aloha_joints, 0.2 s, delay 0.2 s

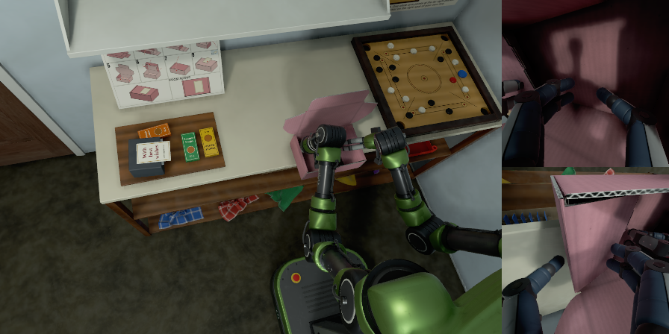R joints -18 11 112 -30 -105 -79, 569 -91 825, 39 30 -87, -12 95 27, 62, tips 0 -39 145, 12 43 146, -12 37 146. L joints -17 18 97 -16 -104 -86, 582 35 790, 13 -47 -87, 24 87 -43, 30, tips 0 24 145, 12 -23 146, -12 -23 147. Torso joints 505. Base. Camera 166 510 1900, 34 -17 -93, -24 -97 9
[-0.304, 0.315, 1.699, -0.280, -1.811, -1.496, 0.24, 0.000, 0.024, 0.145, 0.012, -0.023, 0.146, -0.012, -0.023, 0.147, -0.322, 0.187, 1.956, -0.525, -1.831, -1.385, 0.49, 0.000, -0.039, 0.145, 0.012, 0.043, 0.146, -0.012, 0.037, 0.146, 0.505, 0.000, 0.000, 0.000]

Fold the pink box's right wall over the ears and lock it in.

[-0.299, 0.311, 1.675, -0.273, -1.793, -1.493, 0.44, 0.000, 0.049, 0.148, 0.012, -0.023, 0.146, -0.012, -0.023, 0.147, -0.398, 0.214, 1.861, -0.696, -1.876, -1.349, 0.41, 0.000, -0.033, 0.145, 0.012, 0.038, 0.146, -0.012, 0.034, 0.146, 0.504, 0.000, 0.000, 0.000]
